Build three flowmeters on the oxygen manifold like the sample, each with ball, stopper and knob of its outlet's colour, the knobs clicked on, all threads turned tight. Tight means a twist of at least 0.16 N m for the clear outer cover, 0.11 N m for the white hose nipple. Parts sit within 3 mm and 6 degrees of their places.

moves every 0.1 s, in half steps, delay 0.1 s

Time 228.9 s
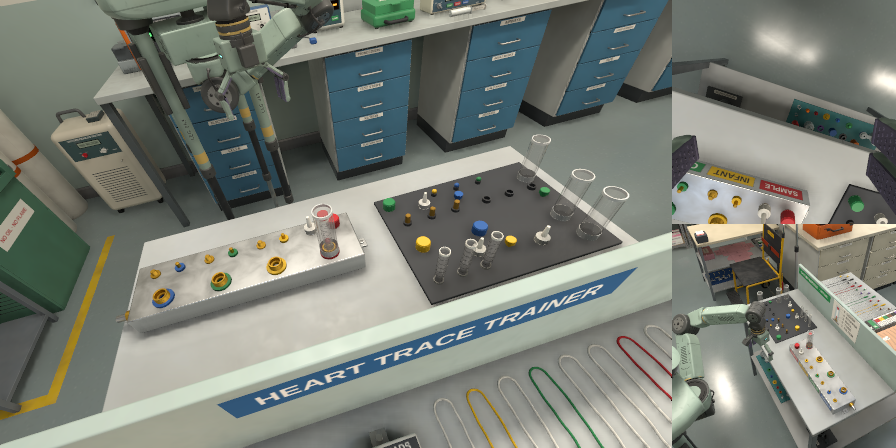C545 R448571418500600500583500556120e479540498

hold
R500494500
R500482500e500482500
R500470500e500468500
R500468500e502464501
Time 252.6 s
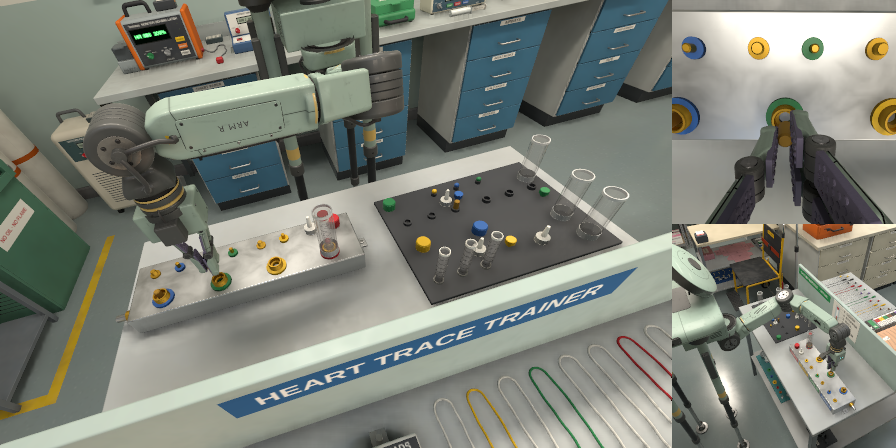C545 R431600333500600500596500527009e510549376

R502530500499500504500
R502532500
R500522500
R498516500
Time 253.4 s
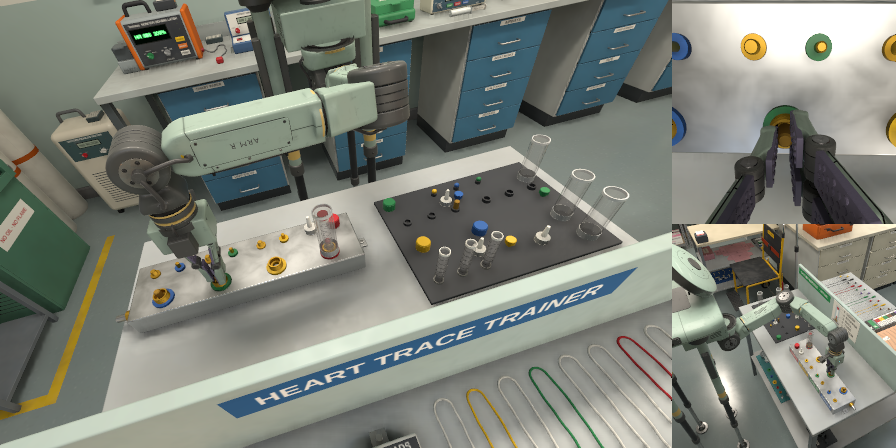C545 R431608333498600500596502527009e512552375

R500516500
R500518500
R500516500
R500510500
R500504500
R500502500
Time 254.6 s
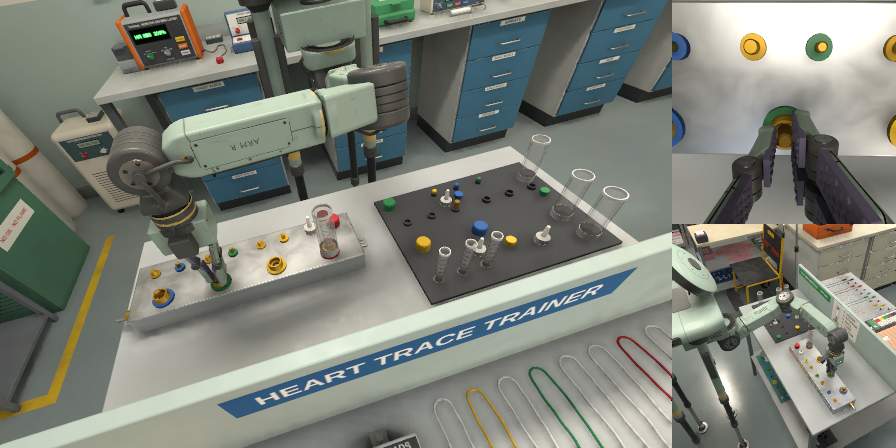C545 R431608333498600500596502527015e512553375

hold
hold
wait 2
R502486500
R508472503
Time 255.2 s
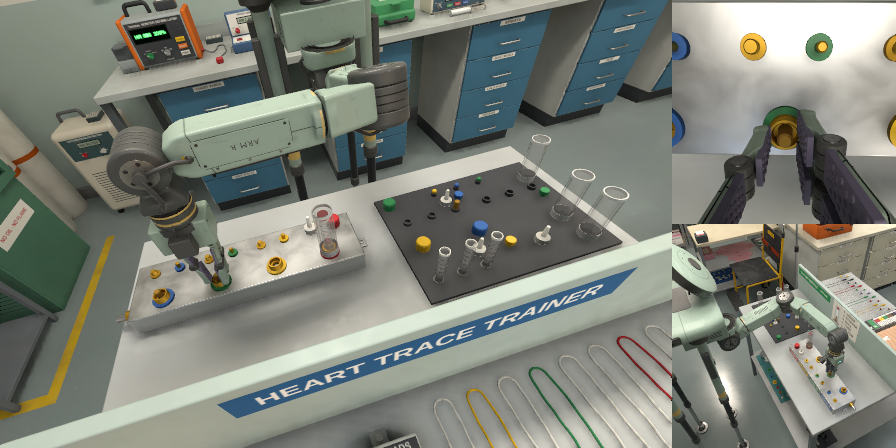C545 R431608333498600500596502527020e512553375

R523452510
R542440517500502500504
R565438522500504500500
R580444531500504498500
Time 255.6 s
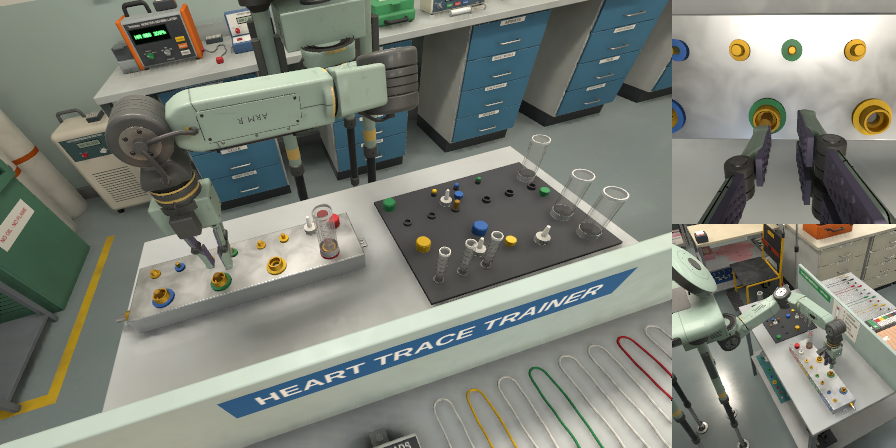C545 R435599335498600499597502526020e516548378

R590446534500504498500
R592446536502504498500
R594448535502506500500
R594454535
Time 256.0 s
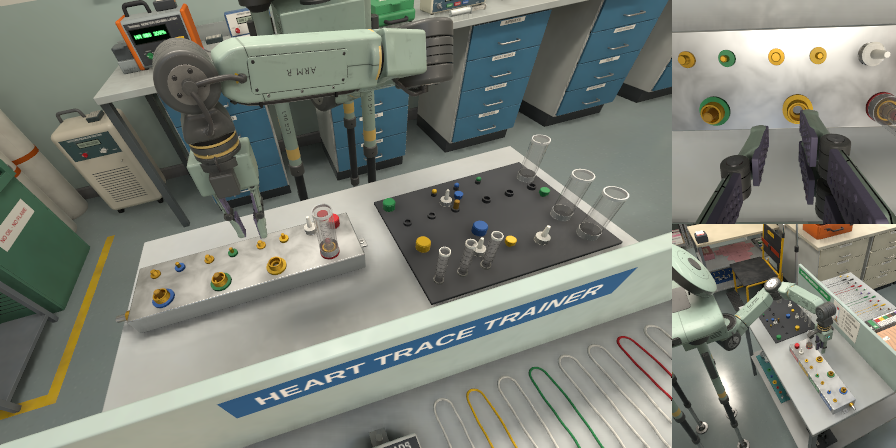C545 R455586343499600499597501523024e531543387

R596464535500504498500
R599474538500506498500e569496563
R603486538502506498500e571504567
R603498538502504498500
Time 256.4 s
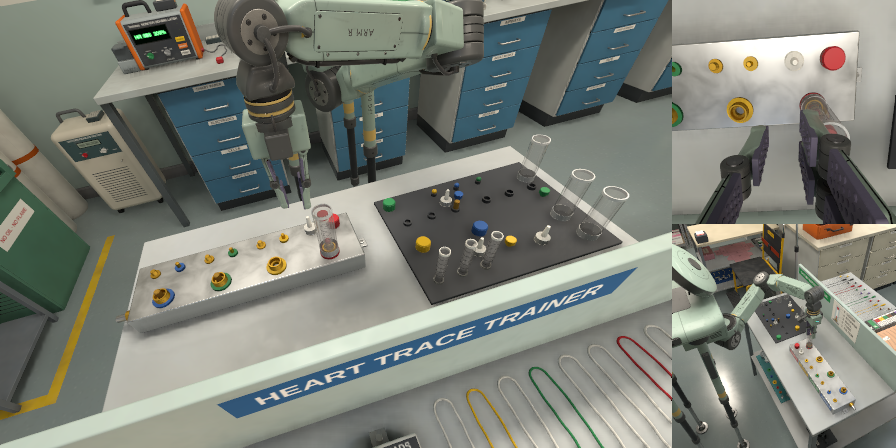C545 R476579350499600499598502519024e546542399

R603510538502504498500
R601518538502506498500
R601528538e558520584
R597536537500504498500e551508593
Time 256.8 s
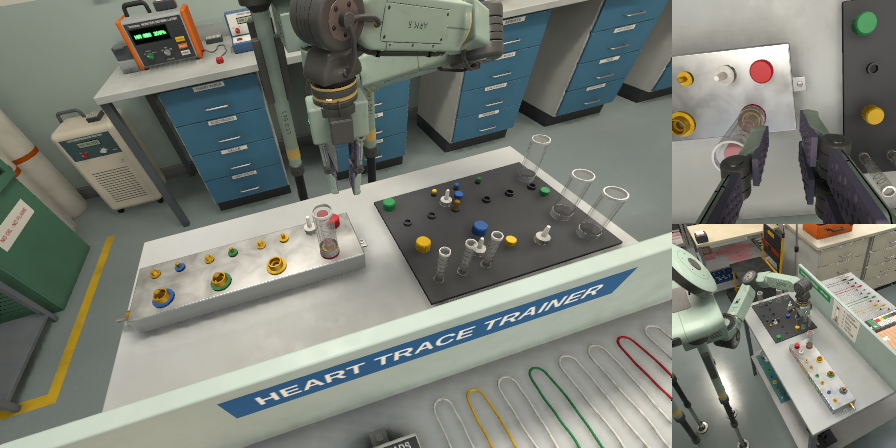C545 R497581358499600499599501515024e561547414

R597540537500506498500e547520590
R594542535502506500500e539518589
R598546535502504500500e532512594
R596544537500504498500e527520587
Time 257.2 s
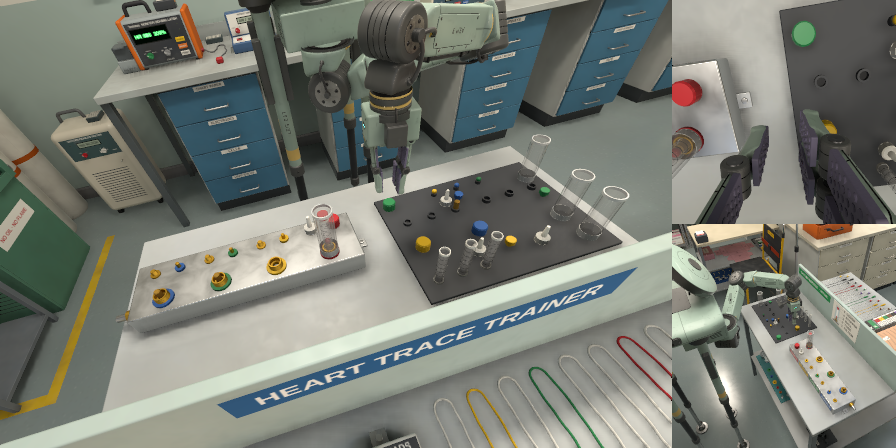C545 R515589365499600500599501512024e571550433

R596544537500504498500e526536581
R596544535500504498500e521542576
R596544537500506498500
R592544536
